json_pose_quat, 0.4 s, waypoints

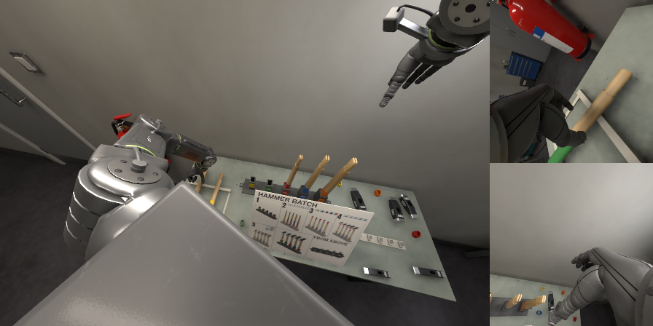R 569 7 627, 0 0 -100, 100 0 0, 81, tips 13 -10 103, 18 89 104, 3 90 105, -11 90 102, -24 88 86. L 272 497 67, -25 -26 -93, 43 -89 13, 27, tips 12 -12 104, 13 -67 105, 5 -37 62, -8 -34 56, -18 -33 50. Base. Head 39 55. Camera 110 47 833, 44 36 -82, 63 -78 0
{"right": {"position": [0.569, 0.007, 0.627], "rotation": [0.000, 0.707, 0.707, -0.001], "gripper": 0.081, "thumb": [0.013, -0.010, 0.103], "index": [0.018, 0.089, 0.104], "middle": [0.003, 0.090, 0.105], "ring": [-0.011, 0.090, 0.102], "little": [-0.024, 0.088, 0.086]}, "left": {"position": [0.272, 0.497, 0.067], "rotation": [0.102, 0.960, 0.209, -0.154], "gripper": 0.027, "thumb": [0.012, -0.012, 0.104], "index": [0.013, -0.067, 0.105], "middle": [0.005, -0.037, 0.062], "ring": [-0.008, -0.034, 0.056], "little": [-0.018, -0.033, 0.050]}, "base": [0.000, 0.000, 0.000], "head": [0.676, 0.965]}

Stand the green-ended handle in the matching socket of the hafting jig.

{"left": {"position": [0.274, 0.497, 0.042], "rotation": [0.108, 0.959, 0.212, -0.156], "thumb": [0.012, -0.013, 0.104], "index": [0.013, -0.066, 0.105], "middle": [0.005, -0.036, 0.062], "ring": [-0.008, -0.034, 0.055]}}
